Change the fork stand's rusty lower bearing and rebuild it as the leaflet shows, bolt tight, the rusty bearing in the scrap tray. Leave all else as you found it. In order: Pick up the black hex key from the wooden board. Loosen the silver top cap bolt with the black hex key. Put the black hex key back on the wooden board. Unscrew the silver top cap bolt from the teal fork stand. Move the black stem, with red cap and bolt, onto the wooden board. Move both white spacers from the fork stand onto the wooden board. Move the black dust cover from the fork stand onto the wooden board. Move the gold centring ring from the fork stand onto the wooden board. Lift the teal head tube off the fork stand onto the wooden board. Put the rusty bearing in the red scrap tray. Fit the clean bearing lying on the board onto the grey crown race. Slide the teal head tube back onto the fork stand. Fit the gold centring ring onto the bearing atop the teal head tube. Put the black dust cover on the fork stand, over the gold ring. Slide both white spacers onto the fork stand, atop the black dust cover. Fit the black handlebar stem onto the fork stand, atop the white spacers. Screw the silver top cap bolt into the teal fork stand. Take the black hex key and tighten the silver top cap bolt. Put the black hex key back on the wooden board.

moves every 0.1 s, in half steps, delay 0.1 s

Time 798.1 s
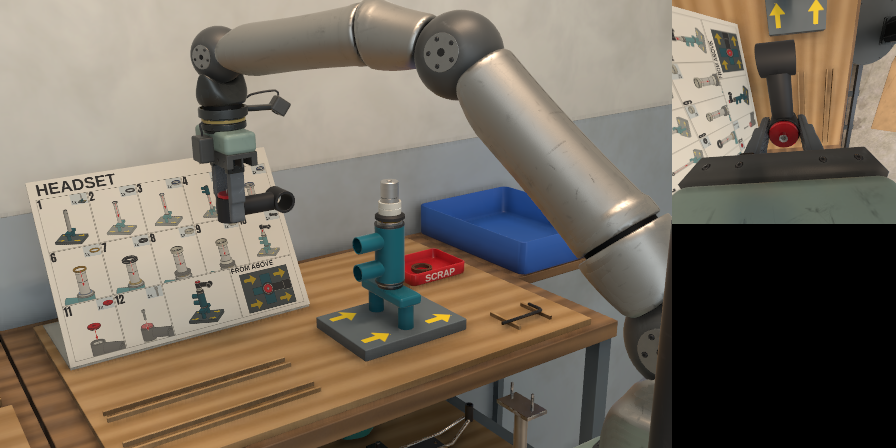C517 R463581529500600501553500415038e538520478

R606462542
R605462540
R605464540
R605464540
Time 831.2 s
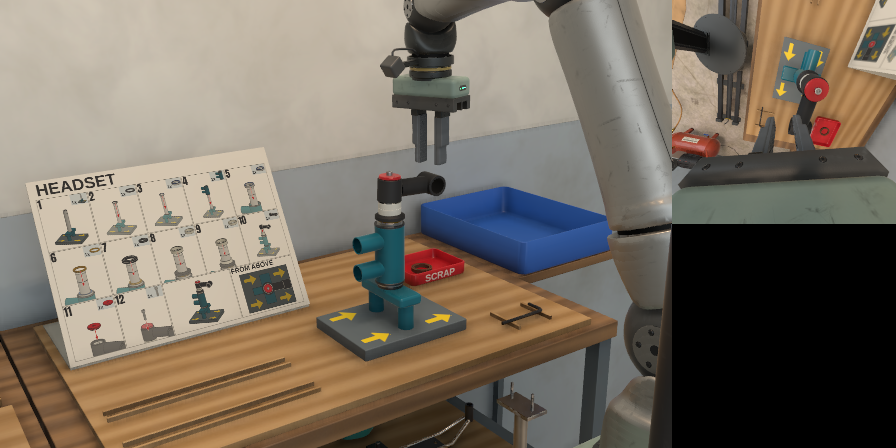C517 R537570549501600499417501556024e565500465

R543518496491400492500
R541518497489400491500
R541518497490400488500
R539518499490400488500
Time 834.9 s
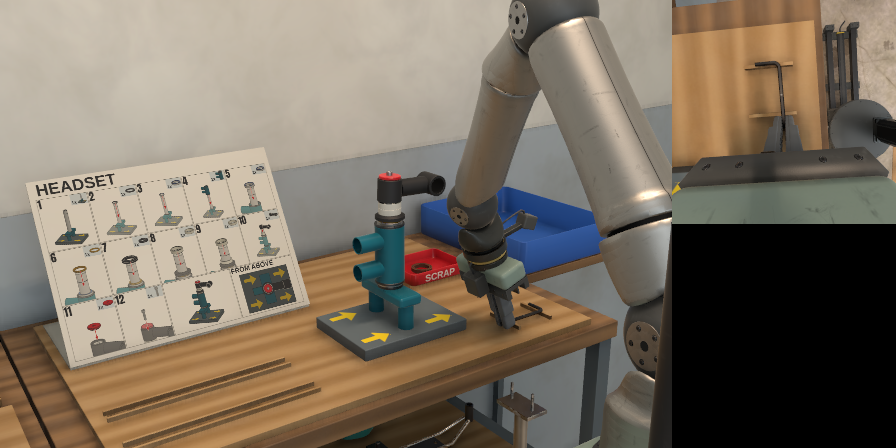C517 R567638549529594518553500415004e564512485

hold
R500478500
R499450498
R501420496501496496500
R498398494502492491500
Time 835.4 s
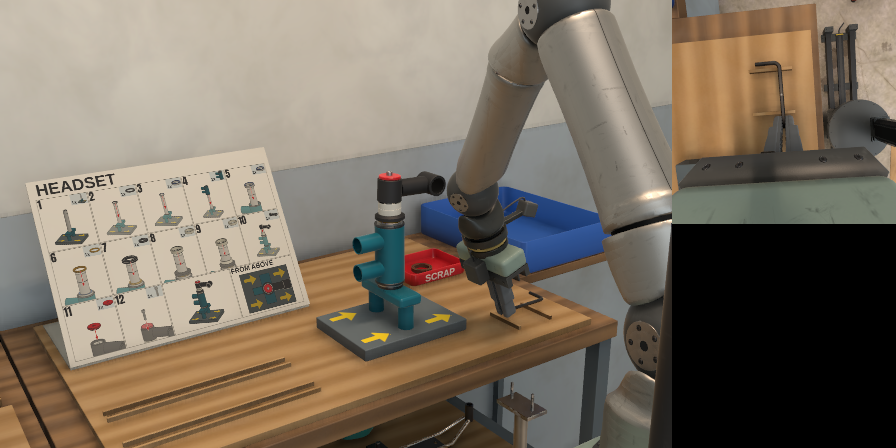C517 R567631549529594518554500416004e565509482

R493382490501484483500
R490376486500476473500
R480376483500466458500
R475378478502458448500
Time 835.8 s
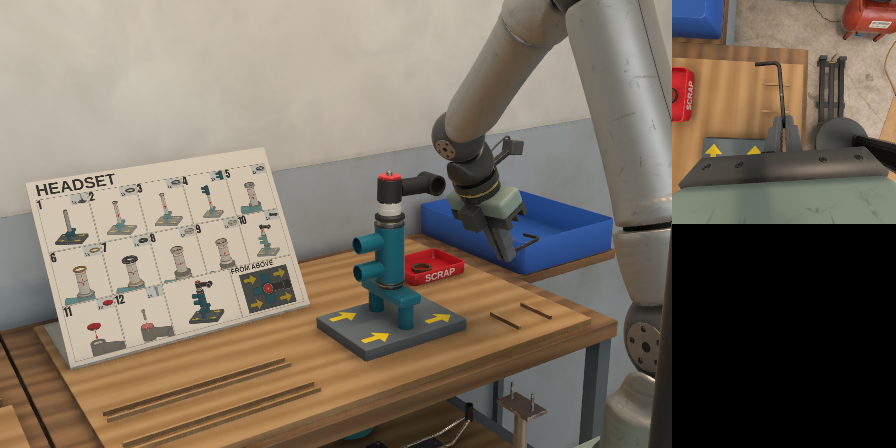C517 R566605546540588525565491424004e570500466

R466378476503448437500
R460380476504440428500
R451382475504434422500
R449388475503430418500
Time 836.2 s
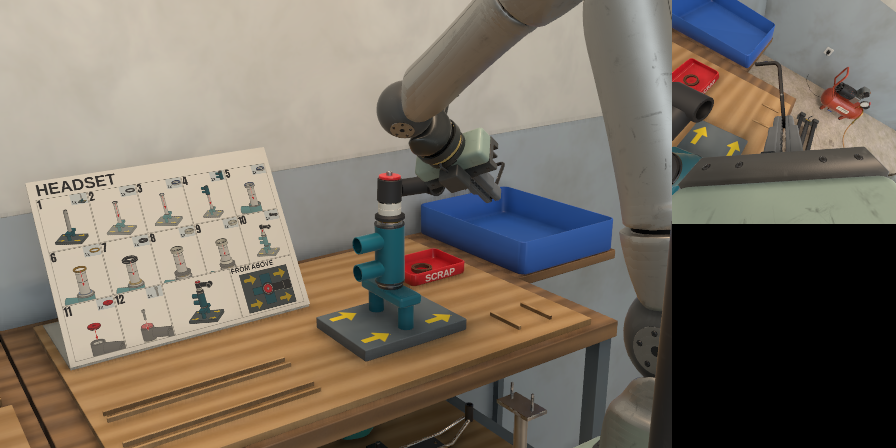C517 R558578541562561549578457455004e569496453

R450408485503430418500
R451436497505430417500
R453466509505428417500
R456488515504430420500
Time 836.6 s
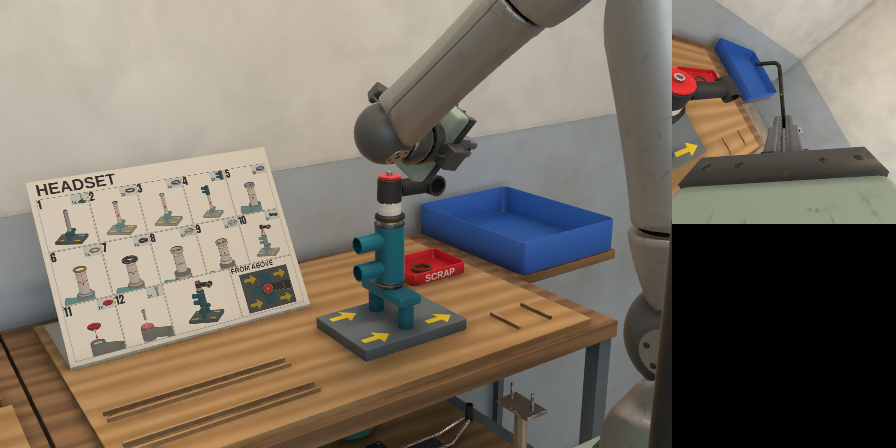C517 R547560539553521582551415489004e571493444

R461504515502438429500
R468514513502448441500
R479518508502466462500
R491520505500482479500
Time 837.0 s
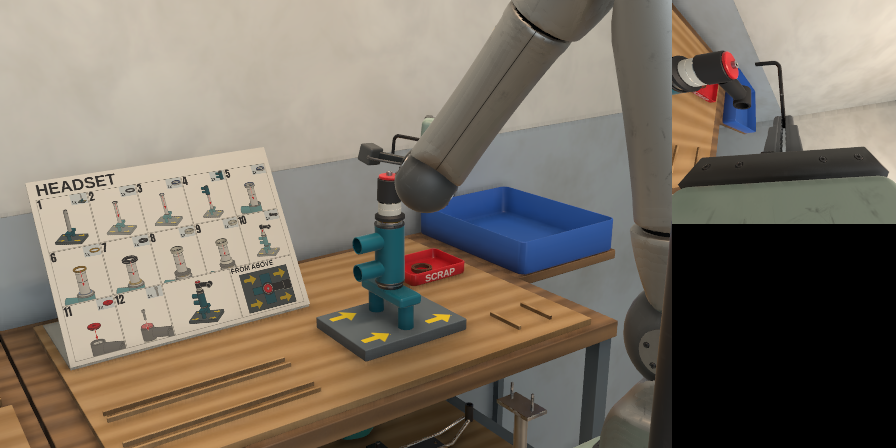C517 R540561541519501598506400500004e573493443

R494514502500492492500
R498504501
hold
hold
hold
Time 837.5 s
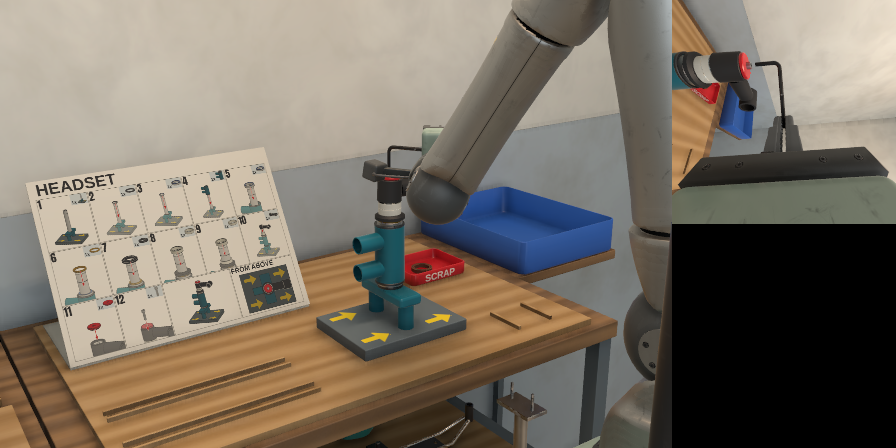C517 R539563542513500599501400500004e573493444

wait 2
R499506498
R501512498
R500512500
R500508500
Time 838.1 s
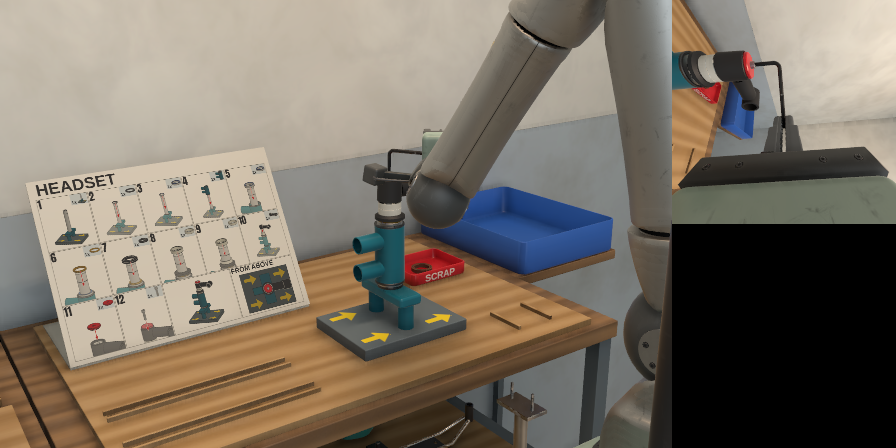C517 R539564542513500599501400500004e572493445

R502504499
R503502497
R502502499
R500502500499500498500
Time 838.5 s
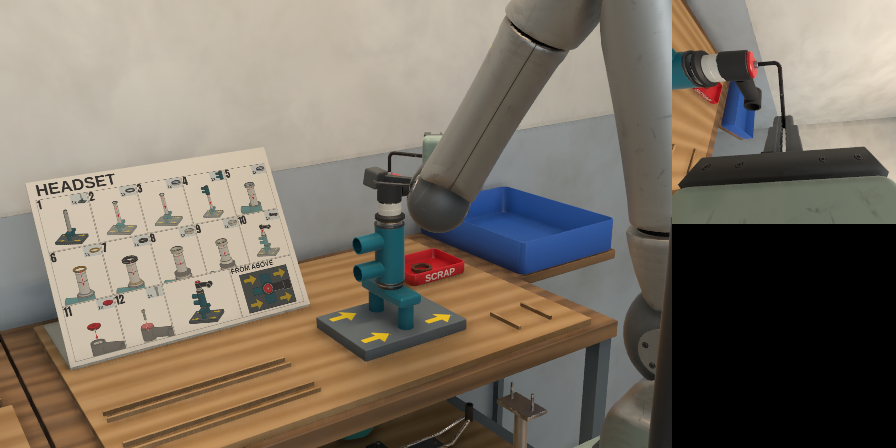C517 R539565542513499599501400499004e571494445

hold
hold
R495502491500514500500
R491502484500528500500
R488502481499532498500
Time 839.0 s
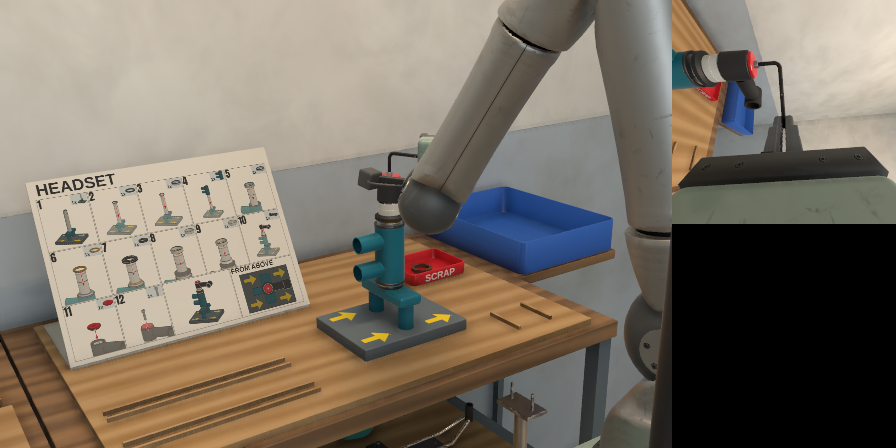C517 R538565540520499598501400499004e569494446

R487502483498530499500
R486502481498530501500
R484502482498530501500
R490502488499518498500
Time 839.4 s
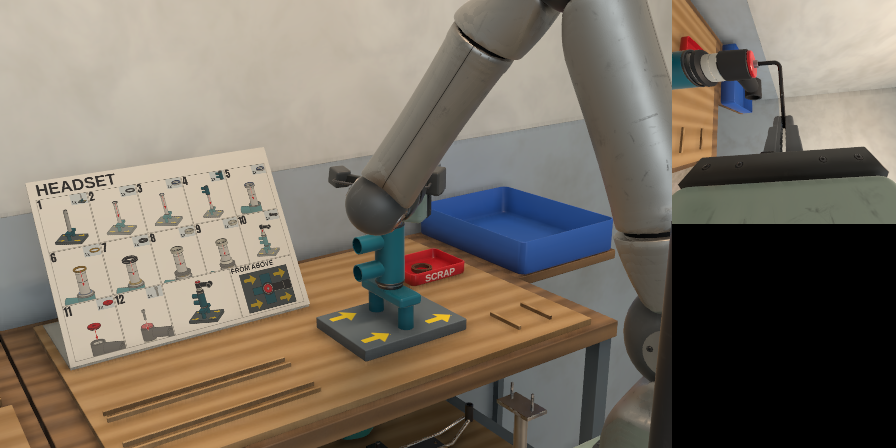C517 R535565537543499590500400499004e561497450

hold
R497502497498500501500
hold
hold
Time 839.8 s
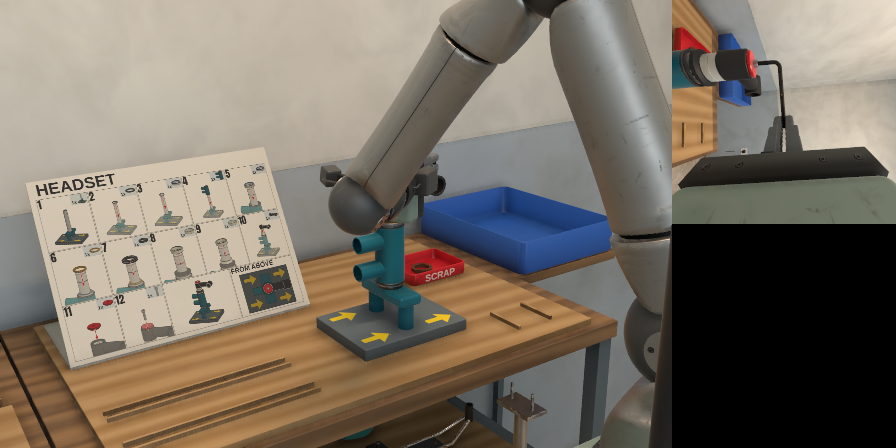C517 R535565536548499588500400499004e558498452

R491504492498510501500
R488504487498518501500
R483504486498520501500
R483502486498518501500
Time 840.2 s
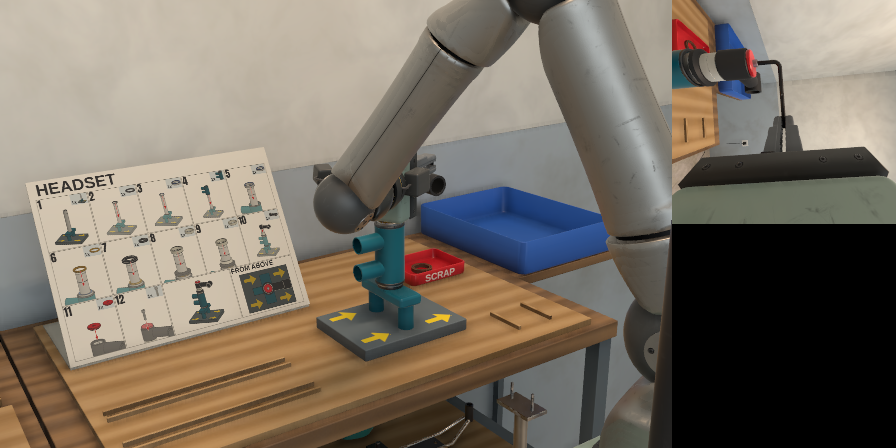C517 R534565535556499583500400499004e555500453

R487504489498512499500
hold
hold
R490502493498504501500
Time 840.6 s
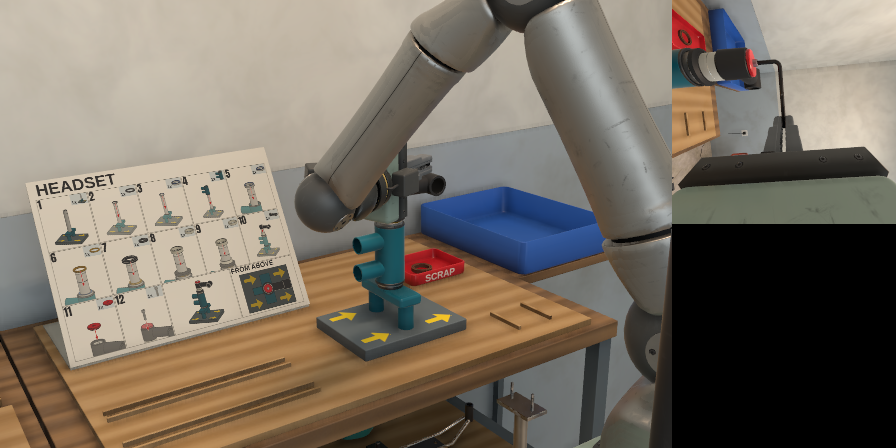C517 R532565534562499579500400499004e551502455

R487502491498510501500
hold
R492504494500502500500
hold
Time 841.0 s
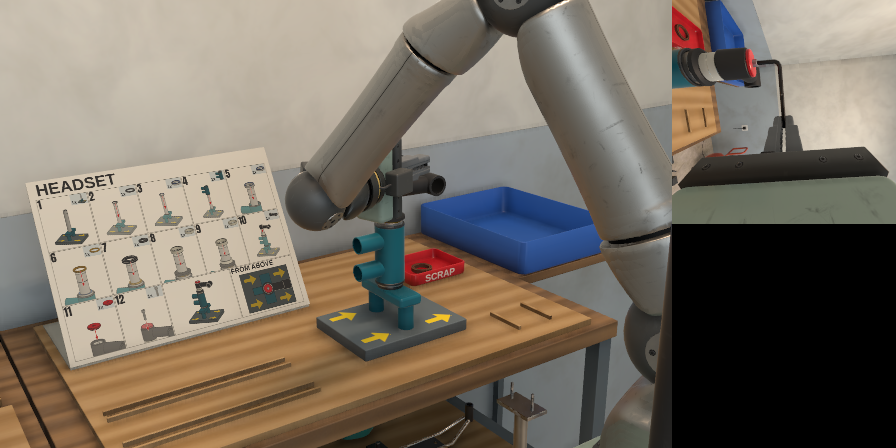C517 R532565533565499576500400499004e549503456

hold
R490504493498504501500
R487504491498508501500
R488504493498506501500
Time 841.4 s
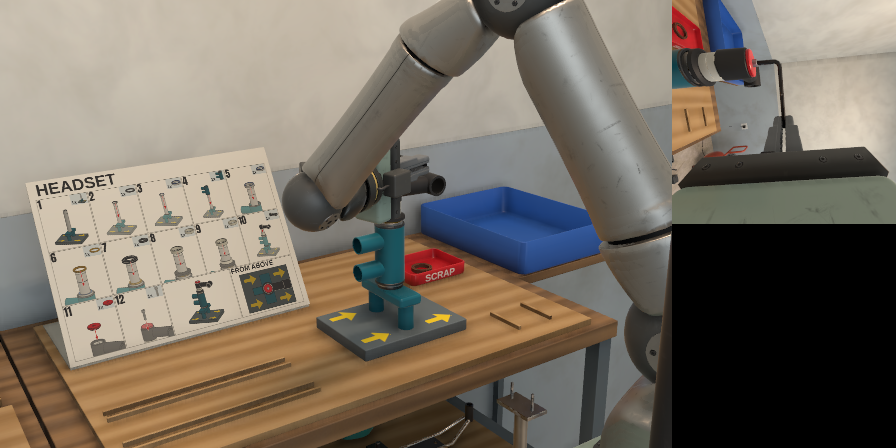C517 R531565533568499574500400499004e548503457

hold
hold
R504500505498484499500
R514498513496472499500
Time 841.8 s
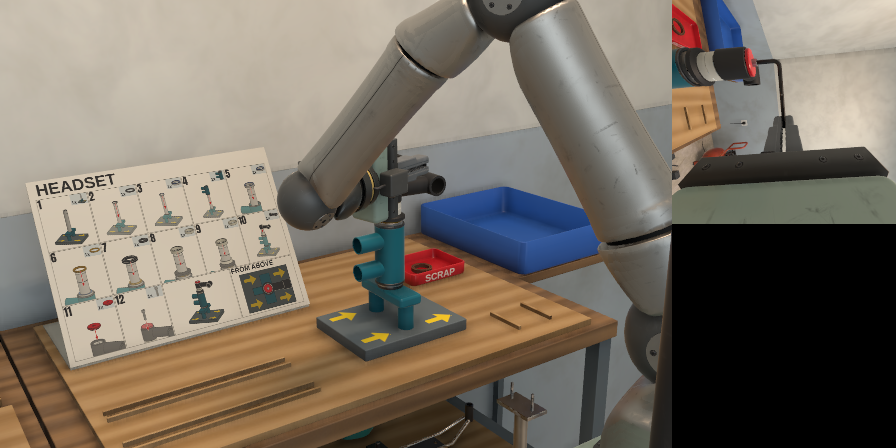C517 R531565533568499573499400499004e547504458

R512496511496478499500
R506492505
R500486500
R500484500
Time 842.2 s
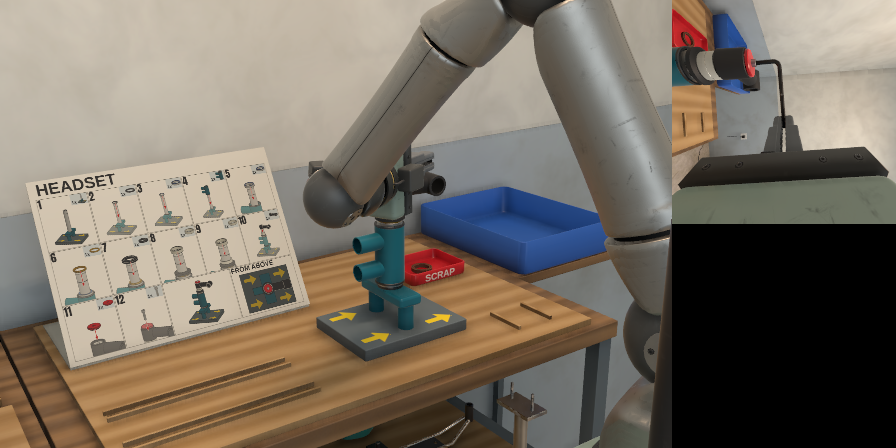C517 R533564535559500581498400501004e554500454

R500490500
hold
hold
R520484498503508510500
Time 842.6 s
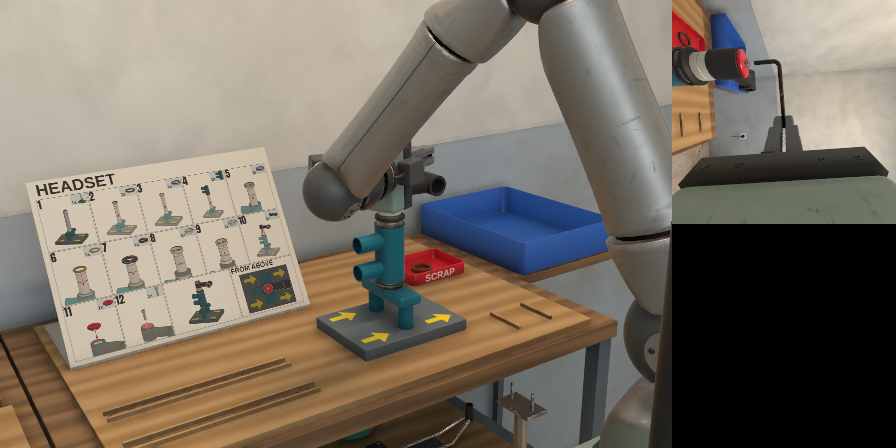C517 R533562535559500581499400501004e555500453

R544472502505518524500
R572486519510536549500
R592508538514552569500
R599522548515560579500
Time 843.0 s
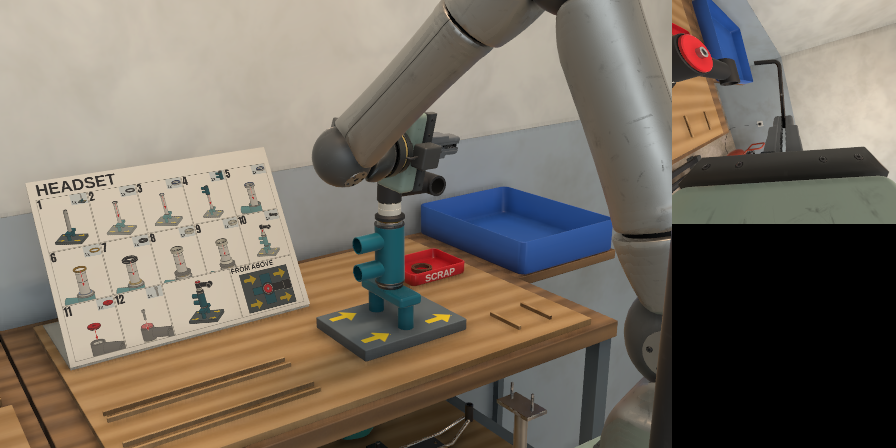C517 R545559537572514568525403493004e560498452

R594528546513562582500
R581546541514560583500
R566566535515560581500
R546592522515558575500
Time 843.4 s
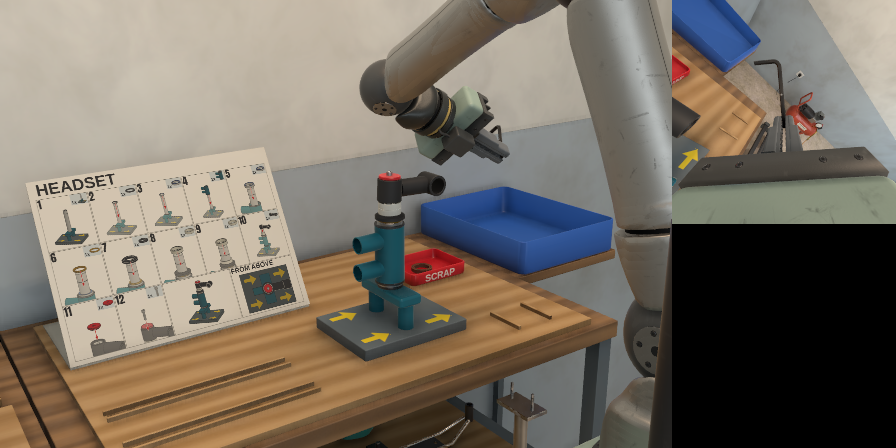C517 R565568547575556535567436461004e566497457

R523614514514552569500
R506624505511544561500
R496626499509538554500
R491626496508534548500
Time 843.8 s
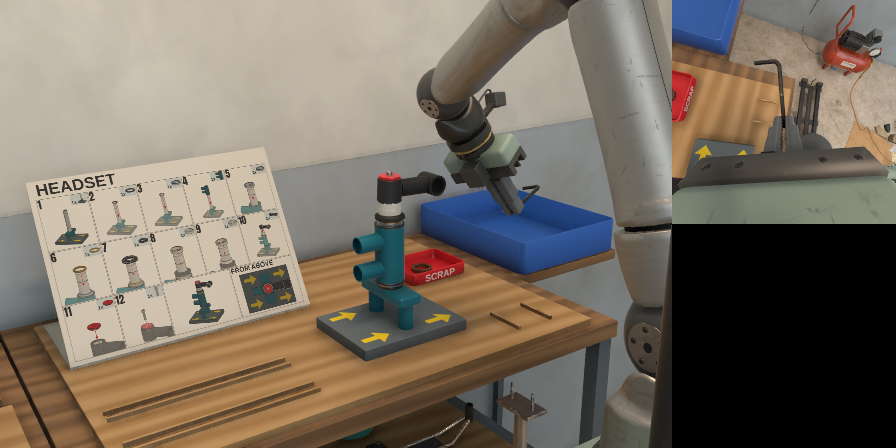C517 R569593550549586518567477430004e569499464

R491624496508530543500
R493620498508522533500
R496614499504514522500
R496596499501506510500
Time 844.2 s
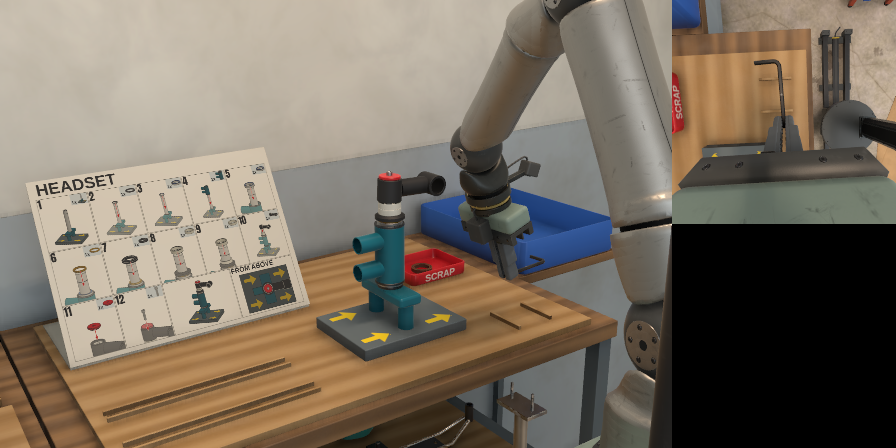C517 R568620550526595515555499416004e570503474

R499572498
R499546498
R499530498
R499522498
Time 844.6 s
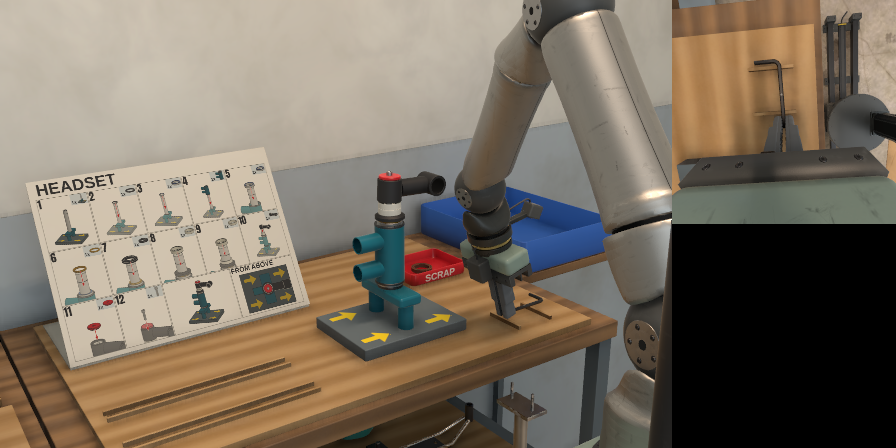C517 R567635550523596515553500416004e567509483

R500520500
R500512500
hold
hold
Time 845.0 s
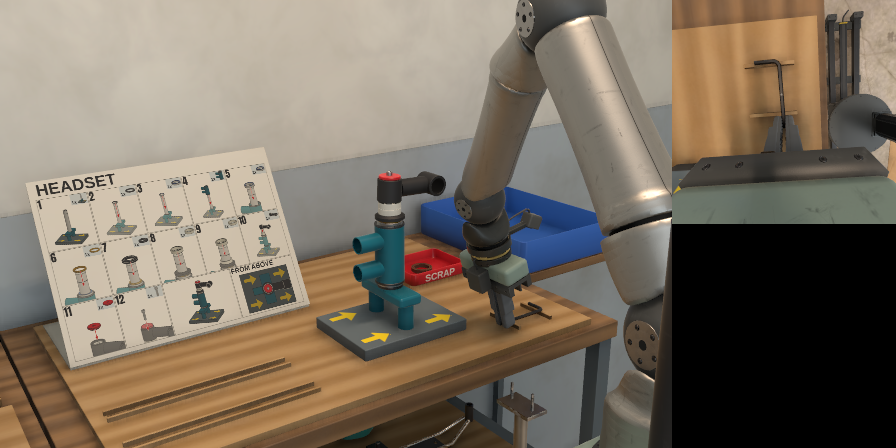C517 R567638550523596515554500416004e566511485

R500500500500500500520
hold
hold
hold
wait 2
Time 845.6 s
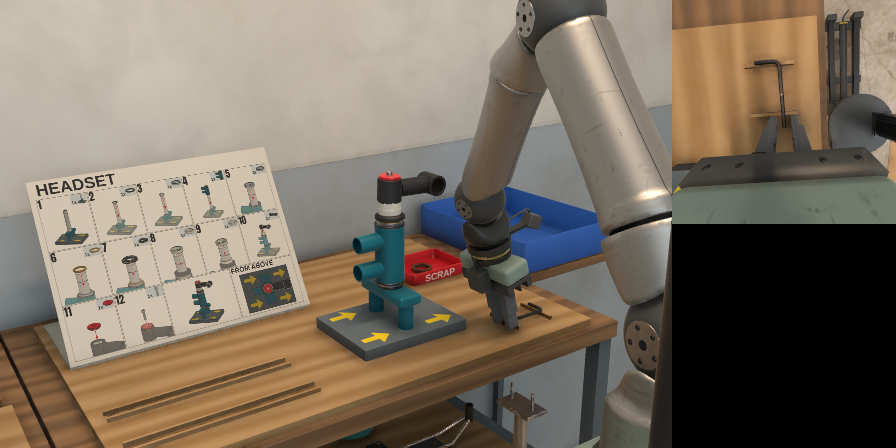C517 R567638549523596515554500416024e566511485

hold
hold
R500478500499500502536
R498454499496500507500
R500426494493500512500
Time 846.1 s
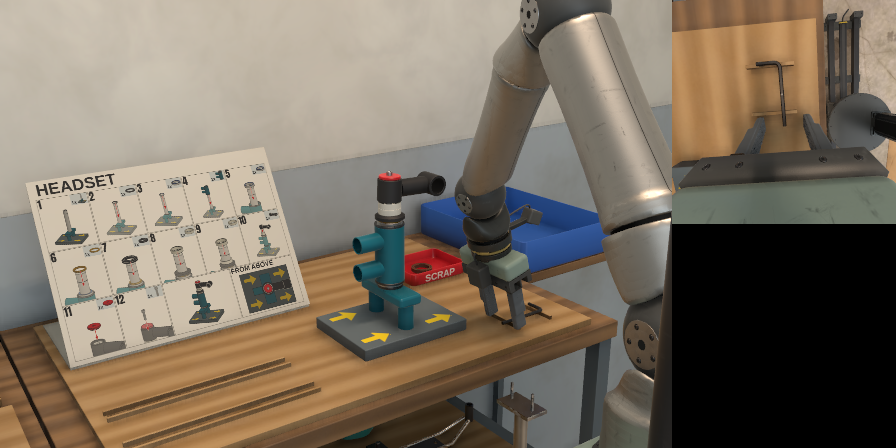C517 R567635549522596514554500416060e567510484

R502406491490500515500
R504392484489502518500
R508390477487502518500
R509398474489500518500
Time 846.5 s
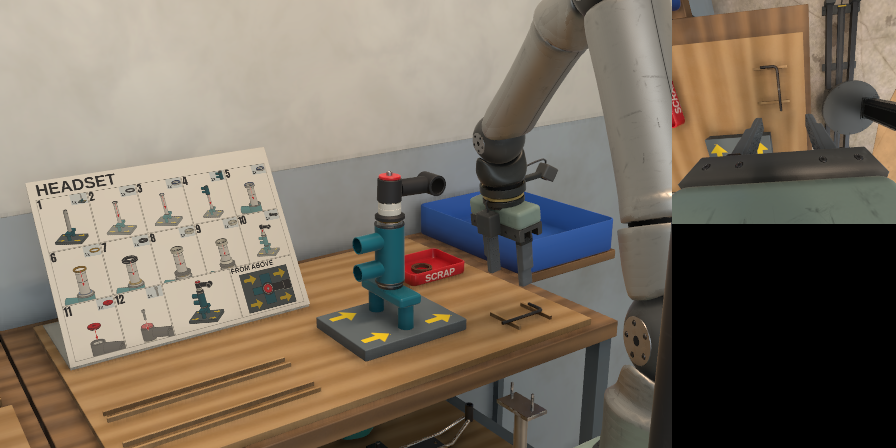C517 R568614547510599507553500415060e578502474

R508414479490500515500
R504440486493500510500
R504464491495500506500
R501484496497500503500
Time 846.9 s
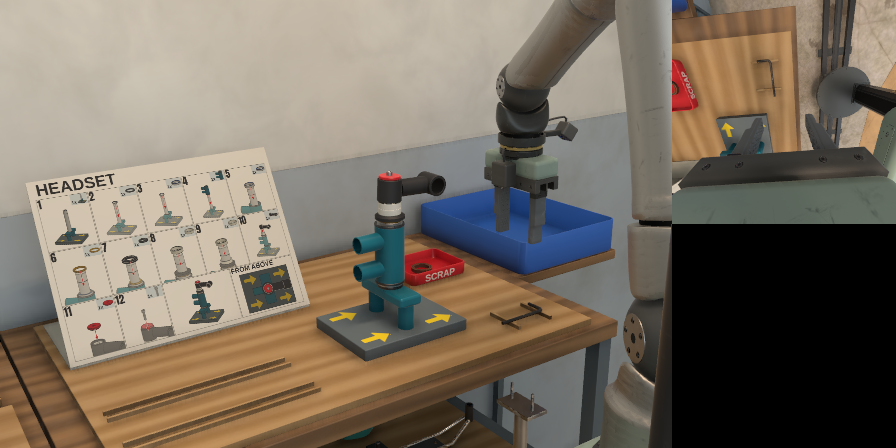C517 R569597542501600501553501415060e583497463

hold
R500500500
hold
hold
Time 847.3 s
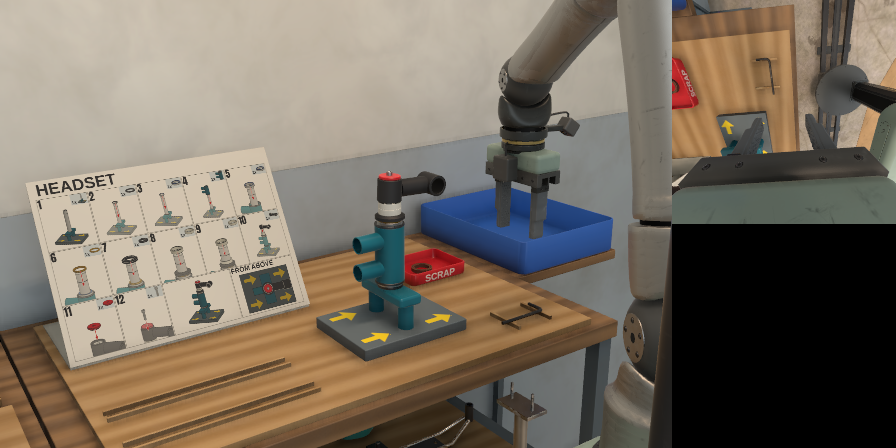C517 R569596542500600500553500415060e584497462

hold
hold
hold
hold
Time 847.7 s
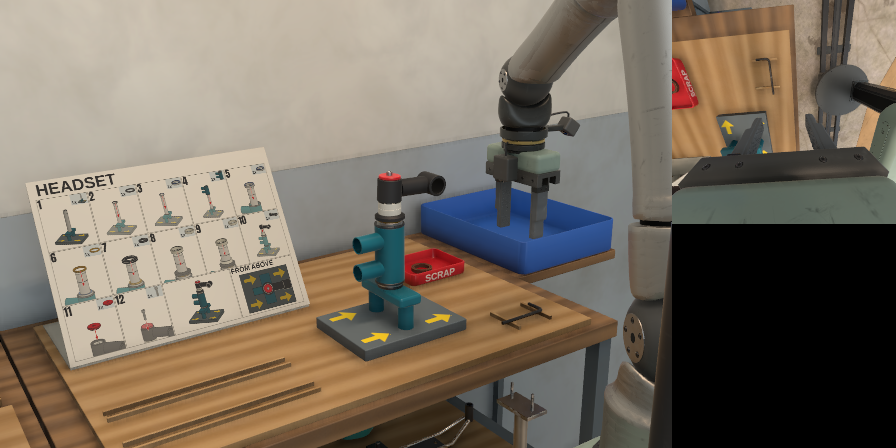C517 R569596542500600500553500415060e584497462

hold
hold
hold
hold
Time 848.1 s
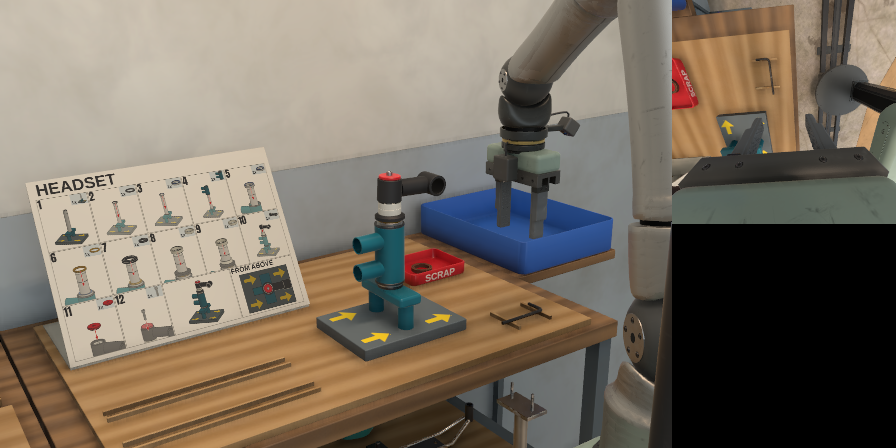C517 R569596542500600500553500415060e584497462

done
